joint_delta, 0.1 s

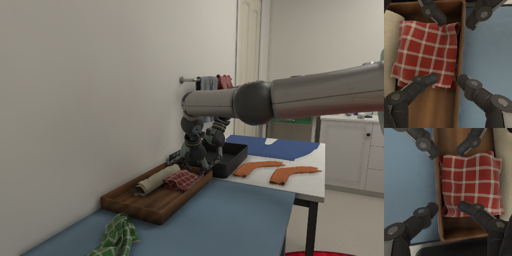R joints 82 29 -90 64 -58 12 124, 705 -108 95, 19 46 -87, 98 0 21, 26, tips 0 -23 145, 23 98 133, 0 21 146, -23 103 129. L joints 80 12 -85 53 -60 5 127, 711 -17 92, 19 -45 -87, -98 -1 -20, 25, tips 0 22 145, 23 -102 130, 0 -21 146, -23 -101 131. Torso joints 709. Camera 283 869 448, 43 -88 -19, -90 -44 0

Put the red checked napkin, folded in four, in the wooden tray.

R505491497482510497482496t500504500i500504496m500497500r500500500 L504497499489512496487496t500496500i500499499m500503500r500498498
